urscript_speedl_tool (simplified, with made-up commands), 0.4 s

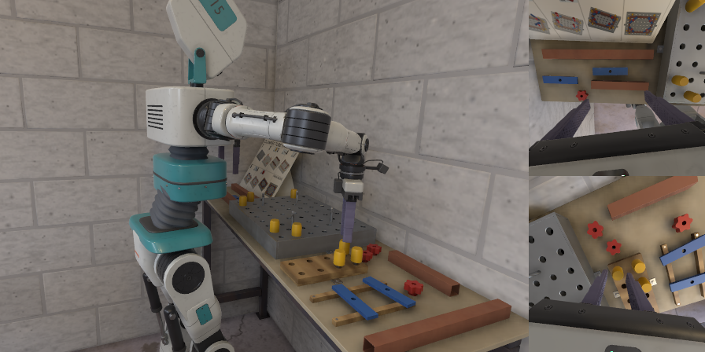R 245 341 906, 0 100 0, -12 0 -99, 43. L -154 267 1494, -1 100 0, 54 0 -84, 128. Base. Camera 424, 1 19 98, 100 -3 0

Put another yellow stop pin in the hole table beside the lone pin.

right: speedl(in_tool([-0.004, 0.005, 0.077, 0.00, 0.00, 0.00]), a=5)
right: rq_move(169)
left: speedl(in_tool([0.000, 0.000, 0.000, 0.00, 0.00, 0.00]), a=5)
left: rq_move(0)
set_base([0.000, 0.000, 0.000])
